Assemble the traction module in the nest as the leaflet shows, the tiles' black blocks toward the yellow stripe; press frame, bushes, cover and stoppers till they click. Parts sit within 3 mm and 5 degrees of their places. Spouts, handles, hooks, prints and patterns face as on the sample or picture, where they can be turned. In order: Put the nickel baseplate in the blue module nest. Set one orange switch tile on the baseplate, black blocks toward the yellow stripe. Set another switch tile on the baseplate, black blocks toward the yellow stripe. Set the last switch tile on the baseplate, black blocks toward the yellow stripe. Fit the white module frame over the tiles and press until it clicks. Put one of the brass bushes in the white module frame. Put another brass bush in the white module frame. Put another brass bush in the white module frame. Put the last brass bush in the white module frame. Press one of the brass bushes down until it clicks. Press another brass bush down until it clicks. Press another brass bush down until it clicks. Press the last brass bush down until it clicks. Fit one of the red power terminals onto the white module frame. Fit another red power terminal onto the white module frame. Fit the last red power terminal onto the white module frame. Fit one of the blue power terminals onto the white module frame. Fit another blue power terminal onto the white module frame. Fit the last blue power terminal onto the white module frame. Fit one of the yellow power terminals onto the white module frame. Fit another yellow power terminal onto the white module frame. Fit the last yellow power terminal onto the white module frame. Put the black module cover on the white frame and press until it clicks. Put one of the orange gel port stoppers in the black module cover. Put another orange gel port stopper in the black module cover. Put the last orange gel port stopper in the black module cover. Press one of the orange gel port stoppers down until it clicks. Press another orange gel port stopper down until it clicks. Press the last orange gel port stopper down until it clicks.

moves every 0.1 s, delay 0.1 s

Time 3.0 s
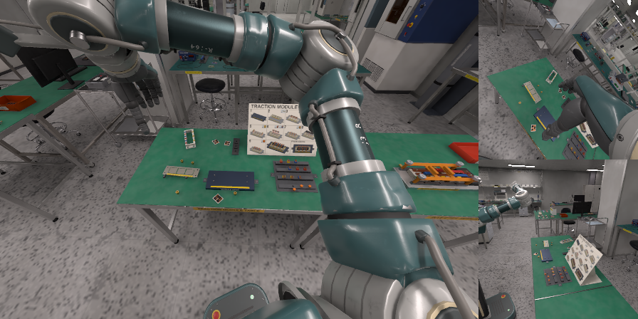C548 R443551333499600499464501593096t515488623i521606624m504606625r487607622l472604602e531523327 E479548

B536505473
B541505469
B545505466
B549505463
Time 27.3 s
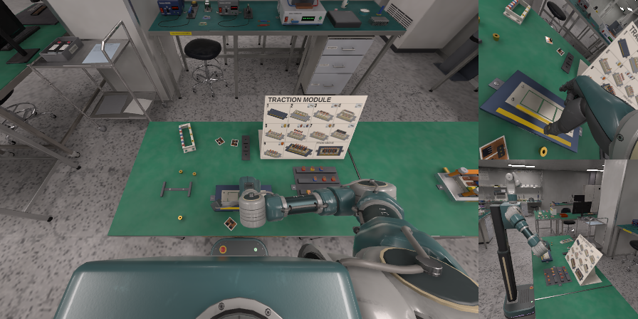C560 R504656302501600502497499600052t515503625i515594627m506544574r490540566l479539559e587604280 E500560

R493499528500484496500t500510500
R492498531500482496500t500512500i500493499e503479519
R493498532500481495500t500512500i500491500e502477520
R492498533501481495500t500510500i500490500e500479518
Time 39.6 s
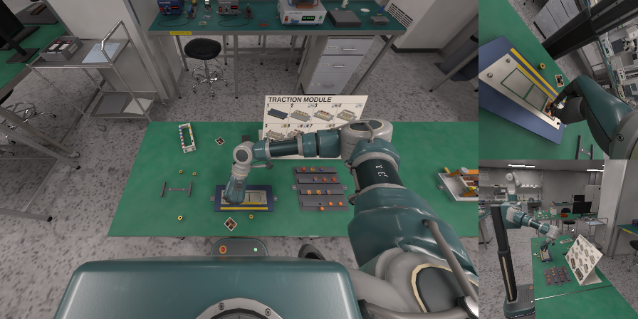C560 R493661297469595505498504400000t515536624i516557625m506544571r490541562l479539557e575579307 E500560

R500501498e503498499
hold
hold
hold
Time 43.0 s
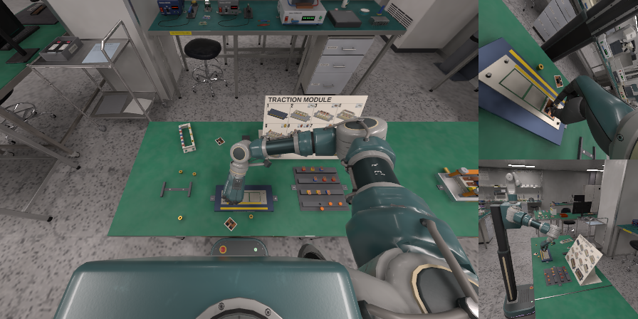C560 R492661297471596502499502400000t515536624i516557625m506544571r490541562l479539557e574578307 E500560

R501502497505500506500
R501502498
hold
hold
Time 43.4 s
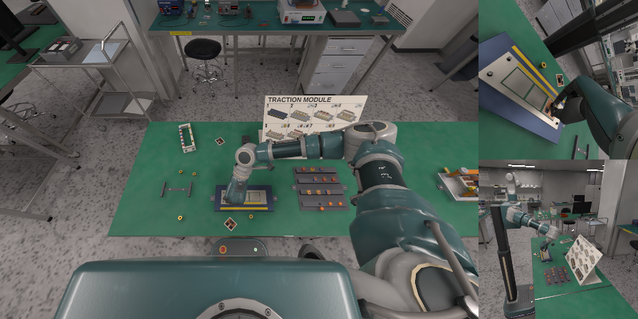C560 R493662297465593507498507400000t515536624i516557625m506544571r490541562l479539557e577579306 E500560

hold
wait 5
R500500499499500499500
R499499499498500498500
R499498499498500497500
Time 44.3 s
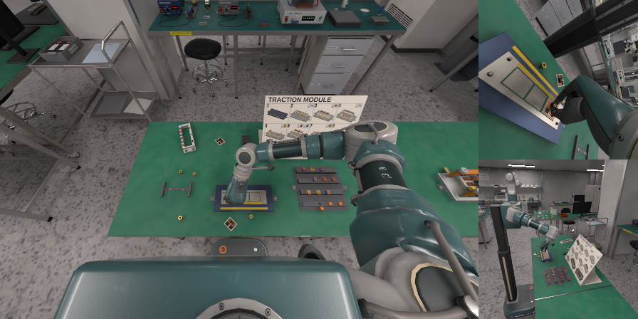C560 R493661297465593506498506400000t515536624i516557625m506544571r490541562l479539557e577579306 E500560

R498496499498500496500
R499496499498500496500
R499496499498500496500
R499496499498500497500
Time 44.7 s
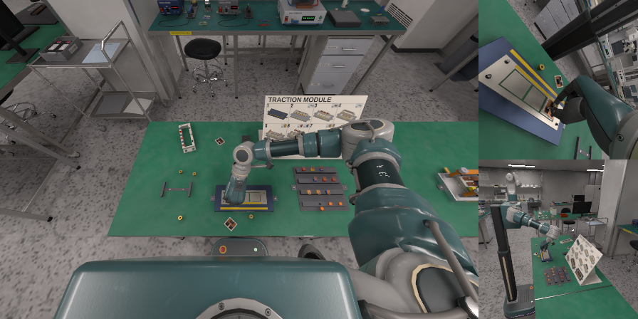C560 R493660297470595503499503400000t515536624i516557625m506544571r490541562l479539557e575578307 E500560

R499496499498500497500
R499498499498500498500
hold
hold
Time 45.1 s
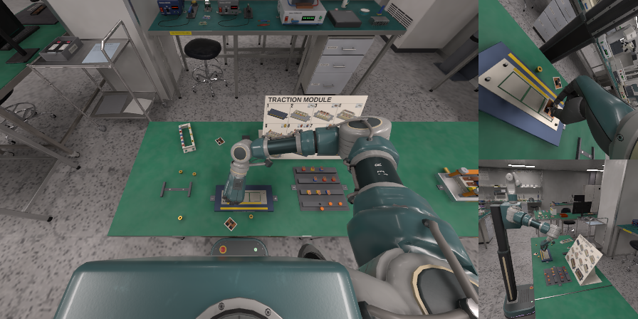C560 R493659297473596501499500400000t515536624i516557625m506544571r490541562l479539557e574578308 E500560

hold
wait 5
R499503500e497498502
R499505500e497500501
R498505500
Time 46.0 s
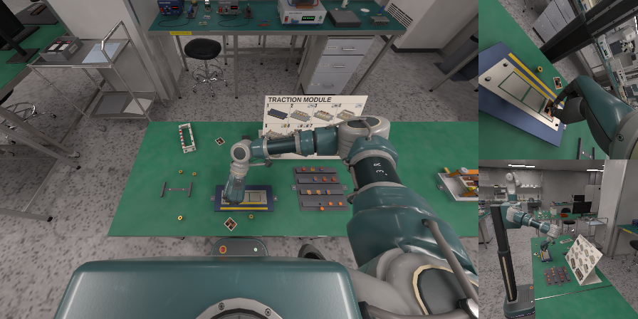C560 R493660297473596500499500400000t515536624i516557625m506544571r490541562l479539557e573577308 E500560

R498502500
R497500501
R497499501501500500500
R499501500503500502500
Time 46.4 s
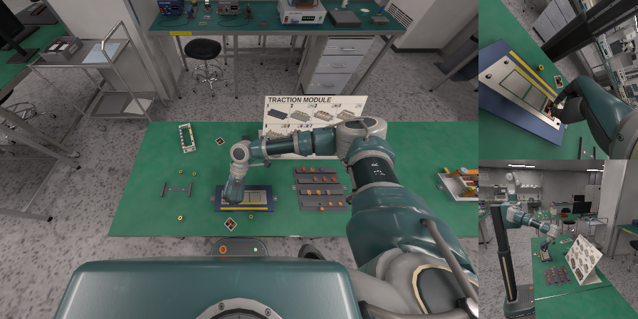C560 R492661297473596501499500400000t515536624i516557625m506544571r490541562l479539557e572578308 E500560

R500502498504500504500
R501503498505500506500
R501502498505500506500
R501502498
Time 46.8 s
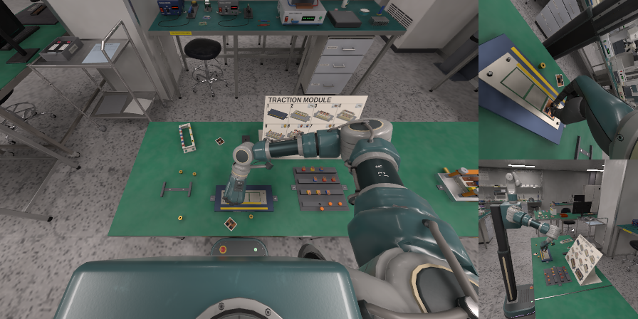C560 R493662297467594506499506400000t515536624i516557625m506544571r490541562l479539557e575578307 E500560

hold
hold
hold
R500501499
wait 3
R499500499499500499500
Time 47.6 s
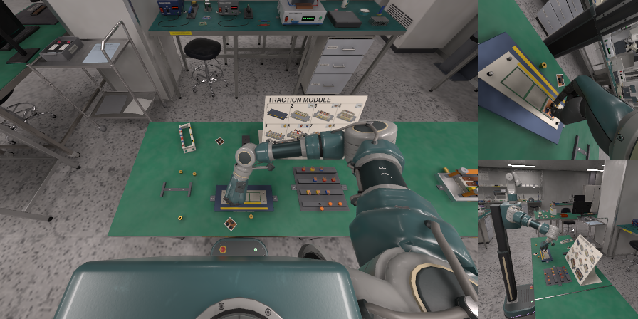C560 R493662297465593507498507400000t515536624i516557625m506544571r490541562l479539557e577579306 E500560

R499499499498500498500
R499498499498500497500
R499496499498500496500
R499496499498500496500
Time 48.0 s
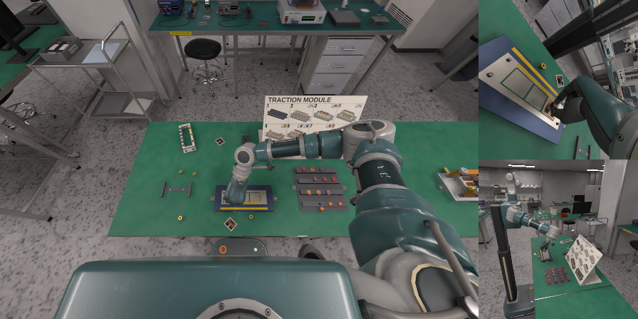C560 R493661297467594505499505400000t515536624i516557625m506544571r490541562l479539557e576578306 E500560

R499496499497500496500
R499497499497500497500
R499497499498500497500
R499498499
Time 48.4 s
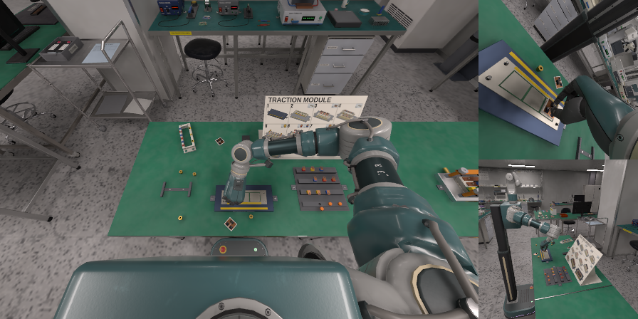C560 R493660297472596502499501400000t515536624i516557625m506544571r490541562l479539557e574578308 E500560

hold
hold
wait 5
R499502499
R499505499
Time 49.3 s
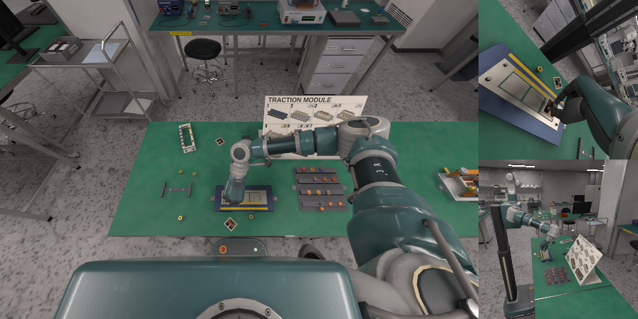C560 R493660297473596501499501400000t515536624i516557625m506544571r490541562l479539557e573578308 E500560

R499505500499499500500
R498502500
R497500501500500500500
hold
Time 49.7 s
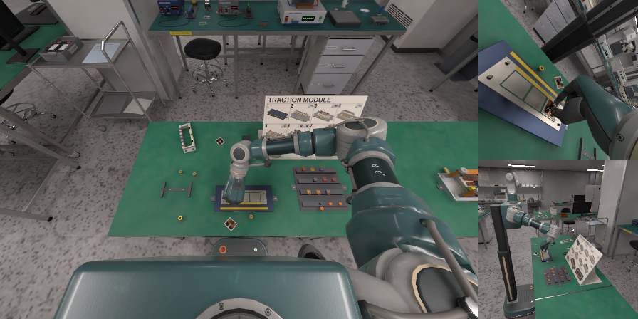C560 R493661297473596500500500400000t515536624i516557625m506544571r490541562l479539557e572579308 E500560

R499501500502500503500
R500501499504500505500
R501502498505500506500e511498496
R501502497505500505500
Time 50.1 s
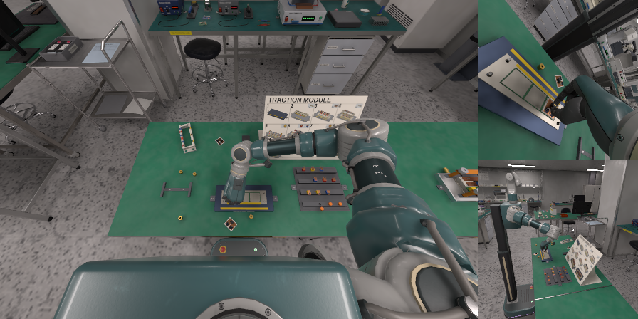C560 R493661297470595502499502400000t515536624i516557625m506544571r490541562l479539557e574579307 E500560

R500502498503500503500
R500501498
hold
hold
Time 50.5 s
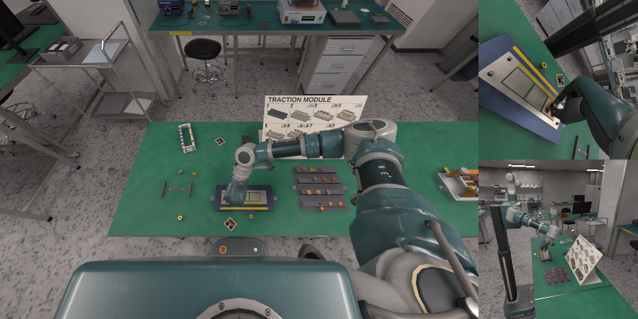C560 R493661297465594507499507400000t515536624i516557625m506544571r490541562l479539557e577578306 E500560

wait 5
R499500499500500499500
R499499499499500498500
R499497499498500497500
R499496499497500497500
